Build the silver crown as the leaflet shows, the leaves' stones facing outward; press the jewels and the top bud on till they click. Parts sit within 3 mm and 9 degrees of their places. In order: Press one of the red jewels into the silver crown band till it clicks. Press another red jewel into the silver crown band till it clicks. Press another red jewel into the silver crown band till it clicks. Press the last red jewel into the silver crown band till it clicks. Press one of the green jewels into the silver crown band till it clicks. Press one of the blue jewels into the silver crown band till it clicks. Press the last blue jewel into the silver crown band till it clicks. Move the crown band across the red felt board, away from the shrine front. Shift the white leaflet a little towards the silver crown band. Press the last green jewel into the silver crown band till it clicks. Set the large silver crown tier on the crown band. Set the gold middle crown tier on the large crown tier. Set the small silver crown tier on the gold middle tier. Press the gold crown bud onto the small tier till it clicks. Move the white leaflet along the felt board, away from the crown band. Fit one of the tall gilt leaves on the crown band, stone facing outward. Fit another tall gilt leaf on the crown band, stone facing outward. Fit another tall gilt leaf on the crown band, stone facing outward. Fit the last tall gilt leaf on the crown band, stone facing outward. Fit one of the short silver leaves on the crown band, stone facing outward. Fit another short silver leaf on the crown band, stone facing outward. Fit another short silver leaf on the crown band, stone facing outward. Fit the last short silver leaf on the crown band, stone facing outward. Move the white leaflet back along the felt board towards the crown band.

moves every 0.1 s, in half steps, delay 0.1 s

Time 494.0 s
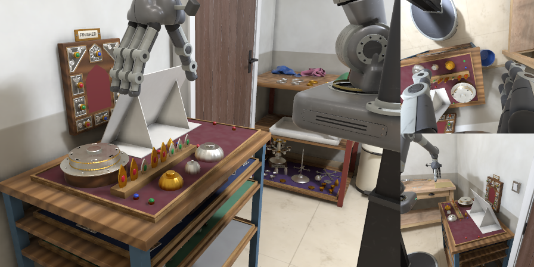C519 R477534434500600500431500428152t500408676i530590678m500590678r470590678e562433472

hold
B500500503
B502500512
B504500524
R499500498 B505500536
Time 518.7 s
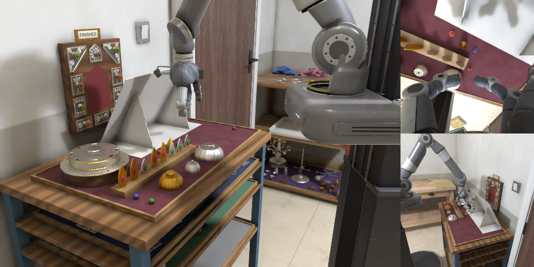C519 R487584541501600506514494599026t500474658i530625657m500523660r470625657e532442489

R571536584500432500500
R570536582500432500500
R568534583500432500500
R570534582500432500500
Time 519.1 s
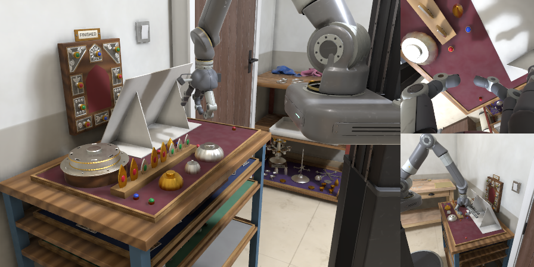C519 R504593562498600505455495589026t500474658i530625657m500523660r470625657e539445507

R571534584501432502500
R573532583501432502500
R576532581500430500500
R576530575500434500500
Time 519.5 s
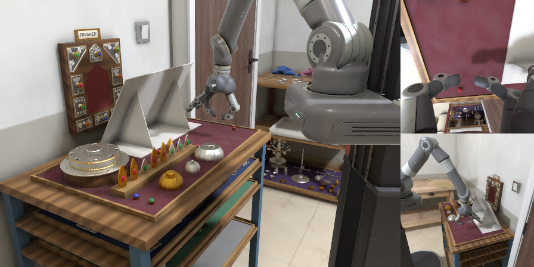C519 R520601581495600503416495553026t500474658i530625657m500523660r470625657e551451526

R569526565502442499500
R553528546502458499500
R531532527501476502500
R515522513501488502500
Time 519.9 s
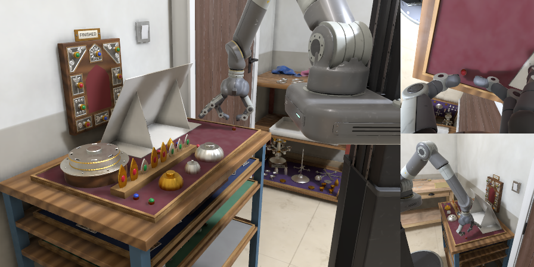C519 R534608593495600501402495517026t500474658i530625657m500523660r470625657e564459539

R504508503
hold
R499500498
hold
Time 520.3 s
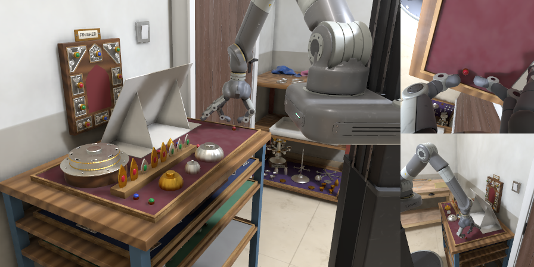C519 R534610594494600501401494514026t500474658i530625657m500523660r470625657e566462541

R500506500
R500516500
R500524500501500497500
R500524500
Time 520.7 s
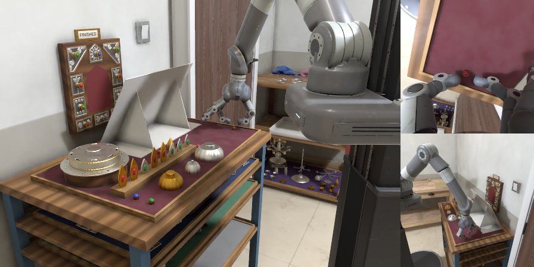C519 R535612594495600501401495514026t500474658i530625657m500523660r470625657e566463542

R500518500500500500500
R502514499
R500510500
R500508500
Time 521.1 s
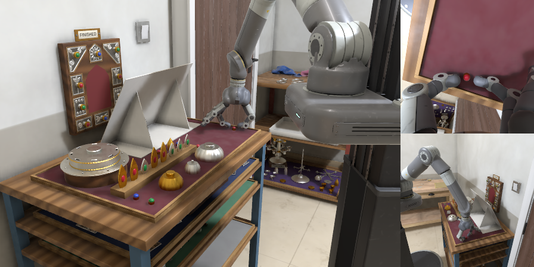C519 R535616594495600501401495514026t500474658i530625657m500523660r470625657e564466544

hold
R500502500
hold
hold
Rt500502500m500498500
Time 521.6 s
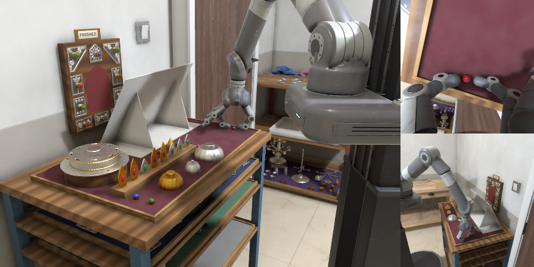C519 R535617594495600501401495514026t500474658i530625657m500523660r470625657e564467544

Rt500505500m500495500
Rt500505500
Rt500504500m500495500
Rt500504500m500495500
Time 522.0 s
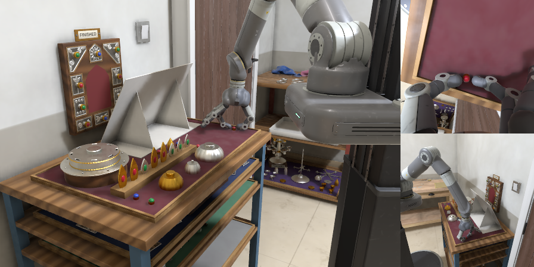C519 R535617594495600501401495514018t500478658i530625657m500519660r470625657e564467544

Rm500495500
Rt500504500m500495500
Rt500504499m500495500
Rt500500499m500499499
Rt500502498i500497503m500496497r500497503
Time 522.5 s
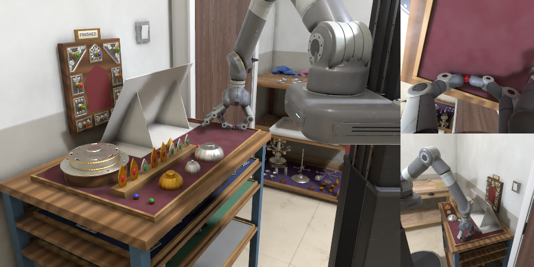C519 R535617594495600501401495514009t500481659i530625657m500514661r470625657e564466544

Ri500493506m500495496r500493506
Rt500504498i500493506m500494497r500493506
Ri500492506m500494497r500492506
Rt500504498i500492506m500493497r500492506
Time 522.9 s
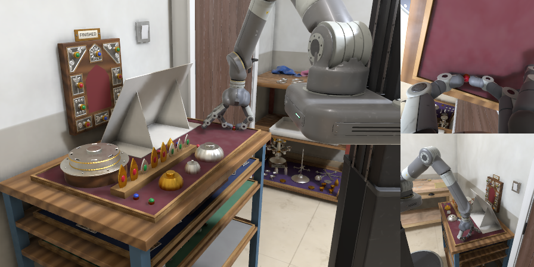C519 R535617594495600501401495514009t500481658i530619662m500513659r470619662e564467544

Rt500505498i500492506m500492497r500492506
Rt500505497i500492505m500491496r500492505
R500484500t500506497i500492505r500492505
R499464498t500507497i500492505m500490495r500492505
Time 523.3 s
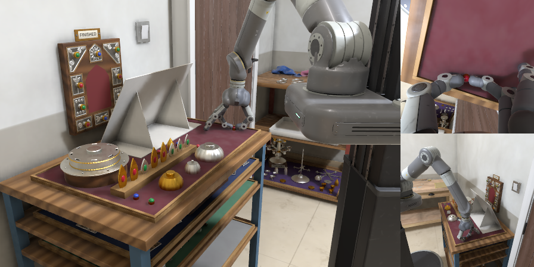C519 R535617594495600501401495514008t500481658i530610668m500513660r470610668e564467544

R493440490500498500500i500492505r500492505
R483420477500496500500
R460426453500492500500
R437452428500486500500
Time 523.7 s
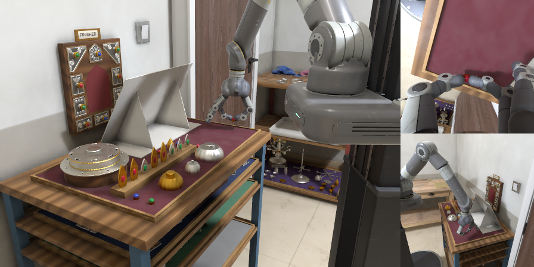C519 R533605592495600501401495512008t500482658i530601674m500513660r470601674e565458537

R424474414499484498500
R422484411497484499500e469478464
R422488411498482501500
R425490412500482500500
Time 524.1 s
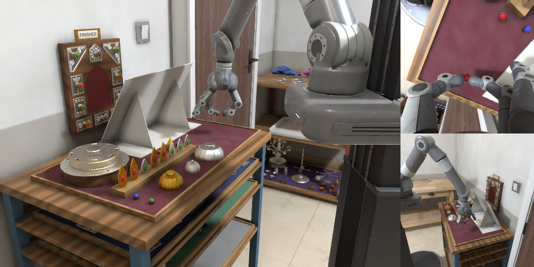C519 R517597574495600500400495501008t500482658i530600675m500513660r470600675e559450527

R421490409500482500500
R421488409498482501500
R424488410498484501500
R425488412498484501500
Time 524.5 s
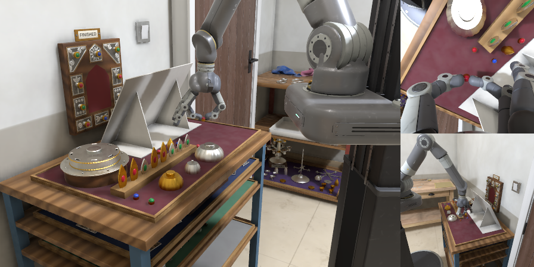C519 R500594554495600500401495487008t500482658i530599675m500513660r470599675e550446518

R422488411498482501500
R422490411498482501500
R422490411500482500500
R422488411500484500500
